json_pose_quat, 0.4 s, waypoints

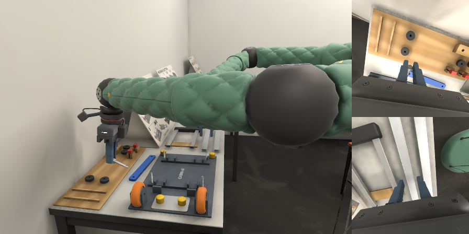R 715 -131 842, 0 0 -100, -100 0 0, 34. L 988 221 881, 13 2 -99, 8 -100 -1, 13. Base. Camera 644 861 1218, 19 -94 -29, -98 -19 -3
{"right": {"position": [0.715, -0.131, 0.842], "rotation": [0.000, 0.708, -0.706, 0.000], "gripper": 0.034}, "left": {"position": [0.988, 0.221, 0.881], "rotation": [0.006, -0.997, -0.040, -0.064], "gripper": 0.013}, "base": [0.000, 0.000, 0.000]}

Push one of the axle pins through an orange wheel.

{"left": {"position": [0.951, 0.294, 0.867], "rotation": [0.001, -0.986, -0.001, 0.167], "gripper": 0.000}}
